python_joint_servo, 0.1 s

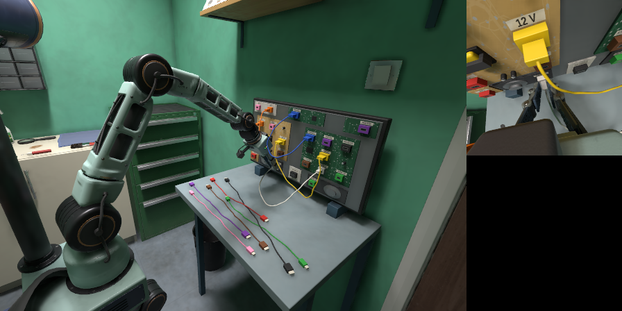R joints -5 25 -6 96 -7 19 15, 712 -21 107, 64 -8 -76, -14 -99 -1, 19. Torso joints 147. Base. Camera -14 -516 488, 65 67 -37, 72 -69 2
arm.servo_j([-0.082, 0.444, -0.102, 1.674, -0.129, 0.329, 0.256])
arm.gripper.move(0.019)
torso.move(0.147)
base.move(0.000, 0.000, 0.000)

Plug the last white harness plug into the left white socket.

arm.servo_j([-0.084, 0.446, -0.104, 1.670, -0.129, 0.330, 0.258])
arm.gripper.move(0.024)
